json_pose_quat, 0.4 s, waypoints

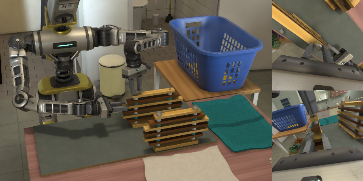R 443 211 130, 1 99 -11, 100 -1 0, 27. L 443 269 209, 11 5 -99, 44 -90 0, 33. Base. Camera 1993 -218 1112, -83 26 -49, 30 95 1
{"right": {"position": [0.443, 0.211, 0.130], "rotation": [0.471, -0.528, -0.524, -0.473], "gripper": 0.027}, "left": {"position": [0.443, 0.269, 0.209], "rotation": [0.012, -0.973, -0.224, -0.060], "gripper": 0.033}, "base": [0.000, 0.000, 0.000]}

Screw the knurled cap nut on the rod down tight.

{"right": {"rotation": [0.471, -0.528, -0.525, -0.472], "gripper": 0.023}, "left": {"position": [0.444, 0.269, 0.208], "rotation": [0.000, -0.913, -0.407, 0.000]}}
